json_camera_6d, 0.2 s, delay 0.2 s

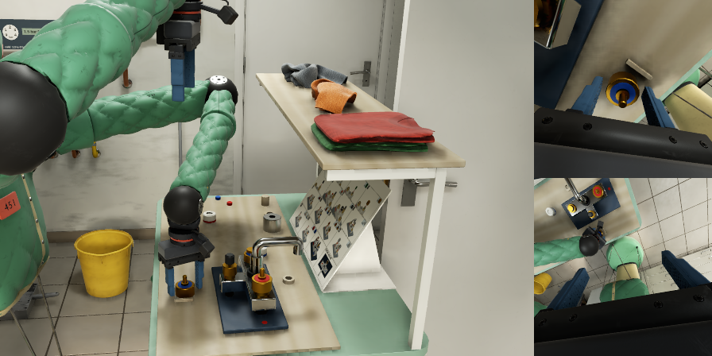R -151 -165 1063, -3 94 34, -3 34 -94, 110. L -194 257 1383, -3 94 34, -86 15 -49, 60. Camera 1593, 3 -94 -35
{"right": {"position": [-0.151, -0.165, 1.063], "rotation": [0.999, 0.042, -0.015, -0.029, 0.343, -0.939], "gripper": 0.110}, "left": {"position": [-0.194, 0.257, 1.383], "rotation": [0.517, 0.307, -0.799, -0.856, 0.154, -0.494], "gripper": 0.060}}

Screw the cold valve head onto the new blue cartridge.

{"right": {"position": [-0.152, -0.165, 1.063], "rotation": [0.999, 0.043, -0.015, -0.028, 0.343, -0.939], "gripper": 0.110}, "left": {"position": [-0.194, 0.253, 1.381], "rotation": [0.517, 0.308, -0.799, -0.856, 0.153, -0.494], "gripper": 0.037}}
